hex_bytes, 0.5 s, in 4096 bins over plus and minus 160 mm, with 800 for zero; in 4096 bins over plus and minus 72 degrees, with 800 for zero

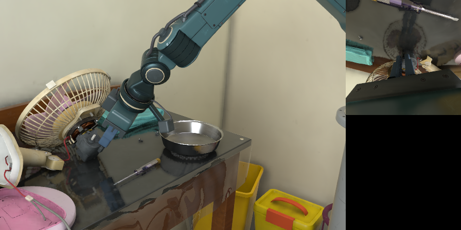R -125 369 833, -46 82 34, -25 24 -94, 10. Camera 426, 1 35 94, 100 -4 0

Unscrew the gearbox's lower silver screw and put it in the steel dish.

8008047FF8017FFD7EE93
